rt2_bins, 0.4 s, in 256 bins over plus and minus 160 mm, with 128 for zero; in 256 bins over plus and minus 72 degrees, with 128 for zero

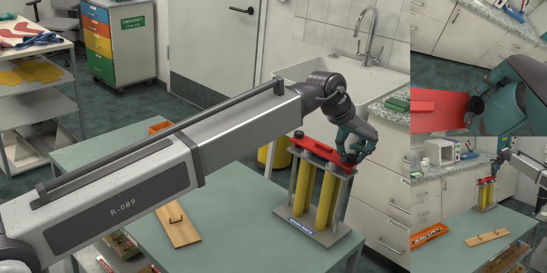R 853 78 274, 1 2 -100, 96 -27 0, 20, tips 15 29 122, 23 64 123, 6 64 123, -8 30 72, -16 31 63. Base. Camera 147 -568 818, 37 79 -49, 91 -41 2

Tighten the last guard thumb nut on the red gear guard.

0 128 128 127 128 128 50 242 128 128 128 128 128 128 128 128 128 128 127 124 128 128 126 128 128 128
